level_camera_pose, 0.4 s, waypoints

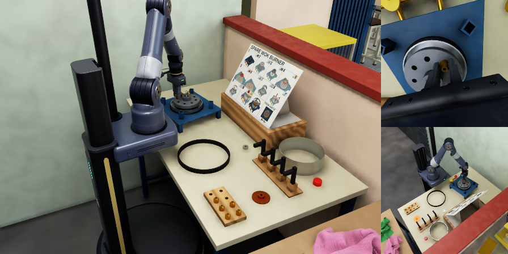R -92 840 1687, 0 100 -1, -62 1 78, 19. Base. Camera 965, -1 53 85, 100 2 0
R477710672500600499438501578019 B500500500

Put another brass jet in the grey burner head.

R477712672500600499438501578000
